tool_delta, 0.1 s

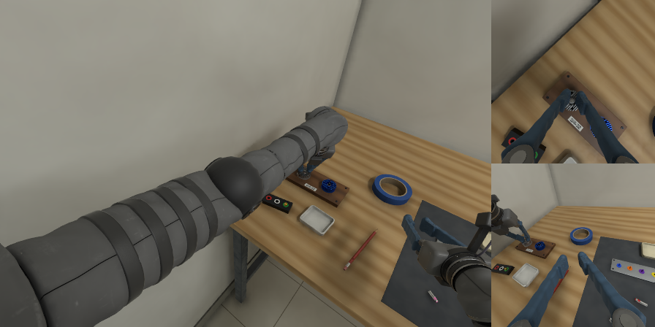R 396 497 333, 17 47 87, 98 0 -19, 22. L 205 589 616, 3 92 39, 100 1 -8, 12. Camera 639, 1 68 73, 100 -1 0

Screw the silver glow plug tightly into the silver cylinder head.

R500500500 L499499500505504487488
